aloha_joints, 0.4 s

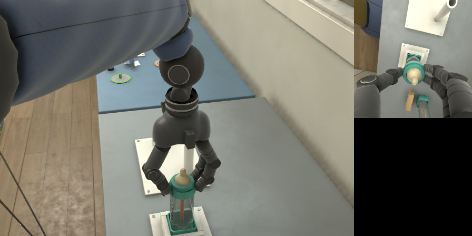R joints 131 50 -124 126 -75 19 151, 610 -300 155, 0 -1 -100, 98 17 0, 46, tips 0 -34 176, 15 34 178, -15 34 178. Torso joints 584. Camera 494 -881 699, 15 82 -55, 98 -18 0
[2.294, 0.875, -2.172, 2.206, -1.302, 0.335, 2.635, 0.30, 0.000, -0.034, 0.176, 0.015, 0.034, 0.178, -0.015, 0.034, 0.178, 0.584]

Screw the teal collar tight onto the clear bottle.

[2.297, 0.870, -2.178, 2.206, -1.303, 0.336, 2.428, 0.36, 0.000, -0.039, 0.177, 0.015, 0.039, 0.178, -0.015, 0.039, 0.178, 0.583]
